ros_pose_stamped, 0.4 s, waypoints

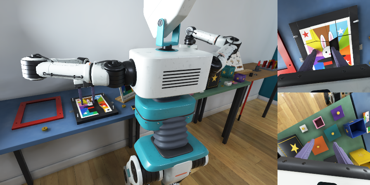R 450 -400 1028, 0 0 -100, 43 90 0, 74. L 392 360 850, 0 0 -100, 7 -100 0, 61. Base. Camera -529 346 1323, 85 -31 -42, -33 -94 3
right_pose: {position: {x: 0.4498, y: -0.3999, z: 1.0284}, orientation: {x: -0.219, y: -0.976, z: -0.001, w: 0.001}}
right_gripper: {position: 0.0744}
left_pose: {position: {x: 0.3921, y: 0.3596, z: 0.8502}, orientation: {x: 0.999, y: 0.034, z: 0.002, w: 0.001}}
left_gripper: {position: 0.0607}
base: {forward: 0.0000, left: 0.0000, turn_left: 0.000}

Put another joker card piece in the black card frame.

left_pose: {position: {x: 0.3923, y: 0.3585, z: 0.8603}, orientation: {x: 0.999, y: 0.034, z: 0.002, w: 0.001}}
left_gripper: {position: 0.0587}
